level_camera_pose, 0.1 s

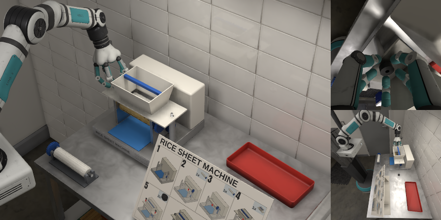R -219 1251 1650, 25 94 -23, 53 -33 -78, 40, tips 0 -28 147, 26 -8 146, 17 23 147, -16 23 147, -26 -9 146. Base. Camera 1438, -2 65 76, 100 3 0
R445813662525594477553467422040t500500500i500500500m500500500r500500500l500500500 B500500500

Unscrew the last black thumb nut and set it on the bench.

R445813662525594477553467422035t500504500i497501501m497496500r502496500l502501501
